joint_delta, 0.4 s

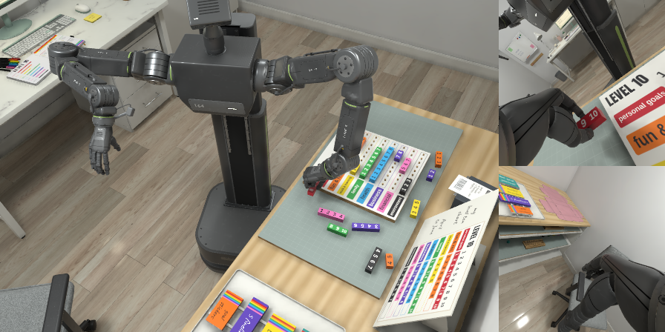R joints 144 76 -129 138 76 -72 63, 420 -260 1083, 0 0 -100, 100 0 0, 81, tips 13 -10 103, 18 89 104, 3 90 105, -11 90 102, -24 88 86. L joints -30 133 -29 120 0 41 30, 274 354 890, 1 0 -100, 23 97 0, 7, tips 13 -25 104, 14 -53 105, 5 -37 58, -8 -31 52, -17 -33 46. Torso joints 719. Base. Camera 1250 436 2099, -64 -19 -75, -21 97 -8

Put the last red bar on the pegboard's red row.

R500500500499500501500500t500500500 L641496238558439517356493t501490497i501510497m500500501r500500500l500500500 B500500500
